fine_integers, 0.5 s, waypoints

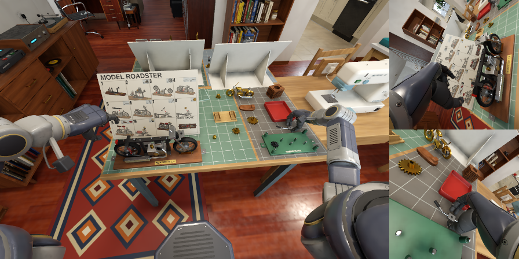R 532 -541 16, 4 0 -100, 100 -2 4, 23, tips 15 28 125, 24 66 126, 6 65 125, -10 40 66, -21 39 60. L 424 250 223, 39 4 -92, -66 71 -25, 38, tips 15 -11 124, 15 -83 125, 6 -44 74, -10 -40 66, -22 -39 59. Base. Head -5 52. Camera 86 -7 616, 62 -6 -78, -9 -100 0
53179,-54056,1588,22188,21831,344,2271,1479,2779,12469,2391,6557,12554,639,6543,12549,-967,4017,6592,-2146,3905,5968,42360,24956,22261,-10507,25365,-1574,3766,1528,-1064,12398,1504,-8283,12538,569,-4378,7388,-1011,-4023,6627,-2162,-3940,5905,0,0,0,-929,9138

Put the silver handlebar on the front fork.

53186,-54103,1479,22228,21869,432,0,1470,3509,12481,2396,5854,12563,639,5860,12559,-972,4019,6615,-2106,3908,5916,42365,24964,22255,-10509,25368,-1577,3795,1526,-1027,12393,1490,-8290,12538,567,-4379,7399,-1013,-4022,6634,-2137,-3944,5915,10,0,-3,-923,9139
